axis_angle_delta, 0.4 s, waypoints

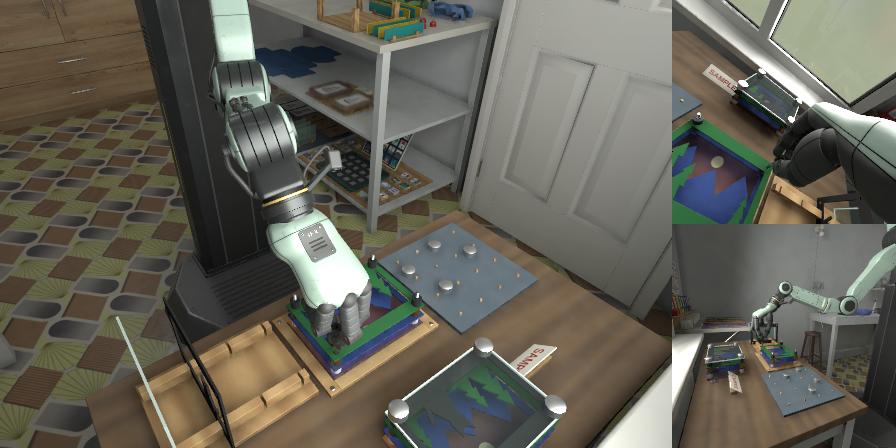R 735 -164 831, 0 0 -100, 100 3 0, 5, tips 20 43 148, 30 66 150, 8 67 150, -14 52 67. Base. Camera 1057 -388 1304, -65 45 -61, 57 82 1

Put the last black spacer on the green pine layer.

position: 0.0 0.1 -0.7; rotation: -0.60 -0.23 -0.76 0.2; gripper: 0.0; thumb: 0.0 1.0 -0.3; index: -0.1 -0.6 -0.2; middle: 0.0 -0.5 -0.2; ring: 0.0 0.0 0.0
